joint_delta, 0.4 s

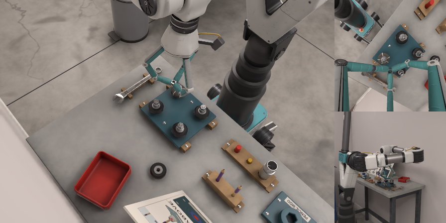R joints 104 32 -88 121 -87 89 -104, 394 -8 64, 10 5 -99, 97 24 11, 8, tips 0 -10 167, 9 5 167, -9 5 166. Torso joints 263. Camera 720 312 705, -36 -37 -86, -77 63 6

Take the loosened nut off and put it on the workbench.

R486508497387438463721492t500506497i492495495m509495495
